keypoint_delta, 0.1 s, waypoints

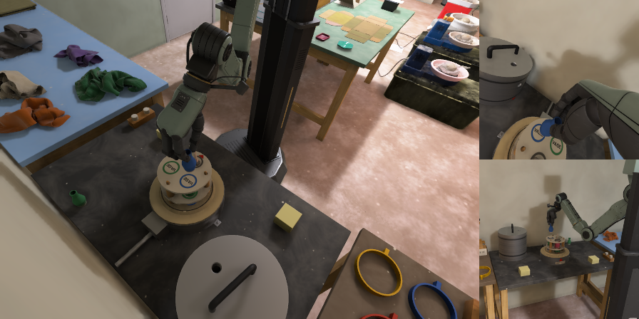R -98 491 418, 1 100 0, -61 1 -79, 14, tips 20 38 149, 31 70 150, 8 72 150, -13 51 70. Base. Camera 816, 6 78 63, 100 -8 0

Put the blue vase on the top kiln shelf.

R492520499491501486508500509t500505499i500498499m500496498r500500499 B500500500
